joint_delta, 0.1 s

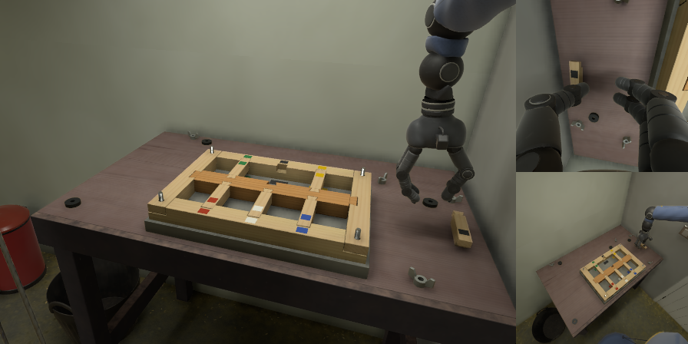R joints 88 75 -113 89 -69 -8 18, 621 -762 117, -3 -15 -99, 7 99 -15, 43, tips 0 -33 176, 15 32 178, -15 32 178. Torso joints 909. Base. Camera -142 -558 499, 87 22 -45, 26 -97 3

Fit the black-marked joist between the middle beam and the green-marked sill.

R500487483443518499467501t500500500i500500500m500500500 B500500500
